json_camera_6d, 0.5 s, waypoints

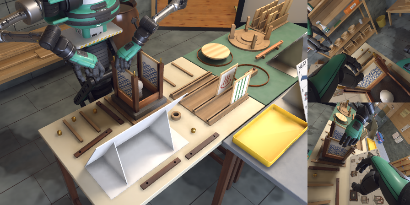R -244 -96 1081, -2 73 68, 96 -18 22, 38, tips 15 21 124, 24 73 125, 6 73 125, -10 40 66, -21 39 59. L -128 -152 1250, -5 72 69, 87 -31 38, 4, tips 18 -41 122, 22 -62 124, 4 -58 121, -10 -41 66, -22 -39 60. Base. Camera 980, 1 -74 -67
{"right": {"position": [-0.244, -0.096, 1.081], "rotation": [-0.288, -0.654, 0.699, 0.957, -0.182, 0.224], "gripper": 0.038, "thumb": [0.015, 0.021, 0.124], "index": [0.024, 0.073, 0.125], "middle": [0.006, 0.073, 0.125], "ring": [-0.010, 0.040, 0.066], "little": [-0.021, 0.039, 0.059]}, "left": {"position": [-0.128, -0.152, 1.250], "rotation": [-0.488, -0.621, 0.613, 0.871, -0.306, 0.384], "gripper": 0.004, "thumb": [0.018, -0.041, 0.122], "index": [0.022, -0.062, 0.124], "middle": [0.004, -0.058, 0.121], "ring": [-0.010, -0.041, 0.066], "little": [-0.022, -0.039, 0.060]}, "base": [0.000, 0.000, 0.000]}

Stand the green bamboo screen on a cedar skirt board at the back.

{"right": {"position": [-0.243, -0.097, 1.081], "rotation": [-0.288, -0.654, 0.699, 0.957, -0.182, 0.224], "gripper": 0.038, "thumb": [0.015, 0.020, 0.124], "index": [0.024, 0.073, 0.125], "middle": [0.005, 0.074, 0.125], "ring": [-0.010, 0.040, 0.066], "little": [-0.021, 0.039, 0.059]}, "left": {"position": [-0.067, -0.181, 1.224], "rotation": [-0.640, -0.550, 0.536, 0.766, -0.409, 0.496], "gripper": 0.021, "thumb": [0.015, -0.029, 0.124], "index": [0.023, -0.066, 0.125], "middle": [0.005, -0.064, 0.124], "ring": [-0.010, -0.041, 0.066], "little": [-0.021, -0.039, 0.060]}, "base": [0.000, 0.000, 0.000]}
